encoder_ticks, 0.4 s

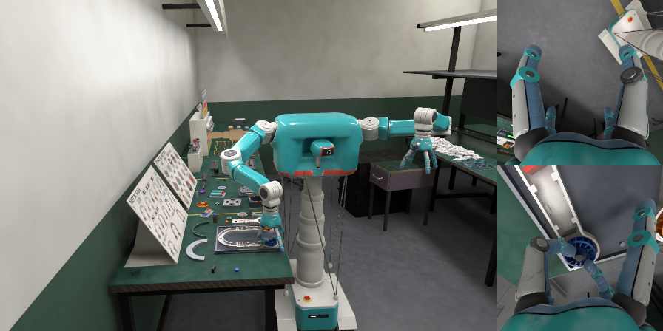R joints 64 47 -65 73 -102 82 104, 547 -291 829, 0 0 -100, -39 92 0, 20, tips 0 -17 111, 89 0 114, 0 17 111, -89 0 114. L joints 64 81 -39 114 -78 106 -40, 394 359 1071, 0 0 -100, 0 -100 0, 126, tips 0 73 123, 73 0 123, 0 -73 123, -73 0 123. Torso joints 440. Base. Camera 1738 -414 1516, -95 3 -30, 4 100 -2
2775,2583,1304,2876,890,2976,3233,20,0,-17,111,89,0,114,0,17,111,-89,0,114,2782,2965,1605,3341,1160,3256,1595,126,0,73,123,73,0,123,0,-73,123,-73,0,123,440,0,0,2048

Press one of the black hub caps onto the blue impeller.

2778,2586,1305,2881,892,2979,3235,21,0,-17,111,96,0,109,0,17,111,-96,0,109,2782,2965,1605,3342,1160,3256,1595,126,0,73,123,73,0,123,0,-73,123,-73,0,123,440,0,0,2048
